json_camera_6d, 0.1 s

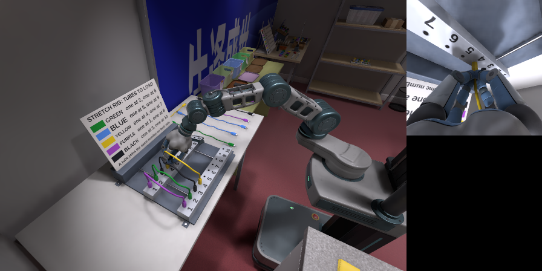R -153 104 817, -49 74 47, -40 29 -87, 4, tips 0 -8 161, 11 0 160, 0 15 159, -12 0 160. Base. Camera 1515, 1 -75 -66
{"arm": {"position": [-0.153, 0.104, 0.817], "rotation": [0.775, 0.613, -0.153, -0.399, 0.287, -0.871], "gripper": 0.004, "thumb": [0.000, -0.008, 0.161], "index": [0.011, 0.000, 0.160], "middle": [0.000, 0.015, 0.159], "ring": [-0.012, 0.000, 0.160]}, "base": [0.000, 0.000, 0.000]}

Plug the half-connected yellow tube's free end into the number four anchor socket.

{"arm": {"position": [-0.153, 0.103, 0.815], "rotation": [0.775, 0.613, -0.152, -0.397, 0.286, -0.872], "gripper": 0.018, "thumb": [0.000, -0.021, 0.158], "index": [0.022, 0.000, 0.157], "middle": [0.000, 0.022, 0.157], "ring": [-0.022, 0.000, 0.157]}, "base": [0.000, 0.000, 0.000]}
